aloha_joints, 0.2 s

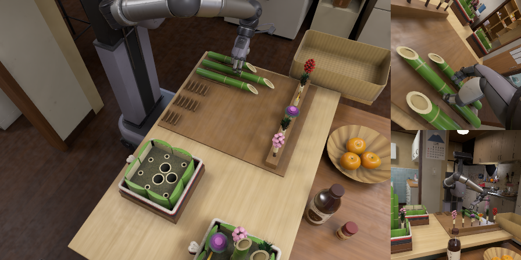R joints 115 5 52 86 106 94 -22, 480 -33 56, 0 0 -100, 0 -100 0, 35, tips 13 16 104, 20 63 105, 6 63 105, -8 34 55. Torso joints 691. Base. Camera 733 -823 851, -29 48 -83, 89 46 -4
[2.000, 0.082, 0.914, 1.502, 1.852, 1.646, -0.383, 0.43, 0.013, 0.016, 0.104, 0.020, 0.063, 0.105, 0.006, 0.063, 0.105, -0.008, 0.034, 0.055, 0.691, 0.000, 0.000, 0.000]

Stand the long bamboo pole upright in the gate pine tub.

[1.952, 0.068, 0.889, 1.494, 1.824, 1.607, -0.364, 0.43, 0.012, 0.015, 0.104, 0.020, 0.063, 0.105, 0.006, 0.063, 0.105, -0.008, 0.034, 0.055, 0.691, 0.000, 0.000, 0.000]
